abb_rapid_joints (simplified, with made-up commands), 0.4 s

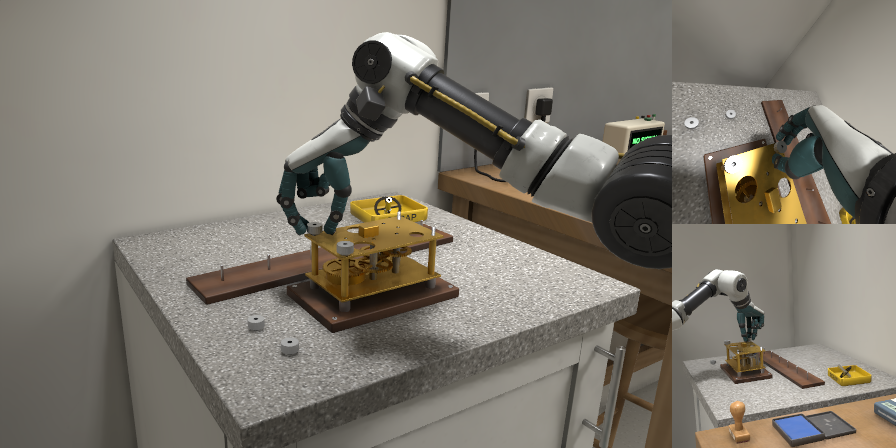R joints 29 19 87 27 -81 -15, 574 -329 975, 0 -1 -100, 97 26 -1, 21, tips 15 29 124, 23 65 125, 7 65 125, -10 41 64, -21 39 59. Torso joints 440. Base. Camera 200 306 1227, 45 -83 -32, -88 -48 0
MoveAbsJ [29.4,18.8,86.6,27.3,-80.6,-15.1], v10, fine, tool0;
g_MoveTo 21.2;
Set_thumb [15.2,28.9,124.0];
Set_index [23.5,64.9,125.4];
Set_middle [6.8,65.3,124.9];
Set_ring [-10.0,41.2,64.4];
Set_little [-21.4,39.1,58.6];
Set_torso [439.7];
Set_base [0.0,0.0,0.0];

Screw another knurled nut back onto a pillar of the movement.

MoveAbsJ [44.9,22.4,62.6,51.3,-95.1,-64.8], v300, fine, tool0;
g_MoveTo 21.1;
Set_thumb [14.8,29.1,124.0];
Set_index [23.4,64.8,125.4];
Set_middle [6.8,64.9,124.9];
Set_ring [-9.9,40.9,65.7];
Set_little [-21.4,38.9,60.0];
Set_base [0.2,0.0,0.0];
